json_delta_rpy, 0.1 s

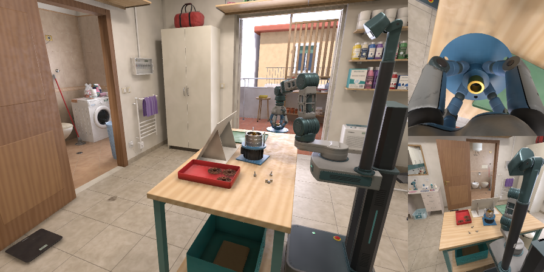R 404 -278 151, 0 -1 -100, 93 -36 0, 41, tips 0 -30 157, 30 0 157, 0 31 157, -31 0 157. Base. Camera 291 1434 585, 36 -88 -29, -93 -38 -1

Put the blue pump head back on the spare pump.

{"arm": {"position": {"x": 7.7, "y": 21.3, "z": 14.4}, "rotation": {"roll": -0.1, "pitch": 0.0, "yaw": -0.3}, "grip": 0.16}}
